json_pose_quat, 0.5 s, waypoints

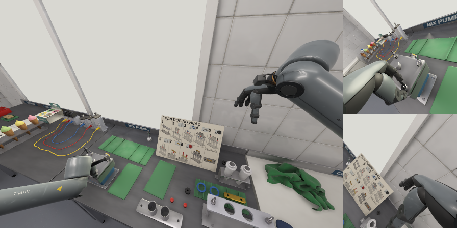R 531 -276 482, 0 0 -100, 100 0 0, 96, tips 17 -13 122, 29 106 123, 6 107 125, -18 107 121. L 451 417 136, -2 1 -100, -68 -74 0, 8, tips 17 -29 124, 25 -63 125, 6 -44 75, -13 -40 66. Base. Camera 139 3 720, 83 3 -55, 4 -100 0
{"right": {"position": [0.531, -0.276, 0.482], "rotation": [0.000, -0.707, -0.707, 0.000], "gripper": 0.096, "thumb": [0.017, -0.013, 0.122], "index": [0.029, 0.106, 0.123], "middle": [0.006, 0.107, 0.125], "ring": [-0.018, 0.107, 0.121]}, "left": {"position": [0.451, 0.417, 0.136], "rotation": [0.001, -0.932, 0.362, 0.009], "gripper": 0.008, "thumb": [0.017, -0.029, 0.124], "index": [0.025, -0.063, 0.125], "middle": [0.006, -0.044, 0.075], "ring": [-0.013, -0.040, 0.066]}, "base": [0.000, 0.000, 0.000]}

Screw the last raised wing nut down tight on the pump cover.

{"left": {"position": [0.452, 0.418, 0.136], "rotation": [-0.002, -0.752, 0.659, 0.008], "gripper": 0.000, "thumb": [0.017, -0.037, 0.122], "index": [0.024, -0.056, 0.123], "middle": [0.006, -0.044, 0.073], "ring": [-0.013, -0.040, 0.064]}}
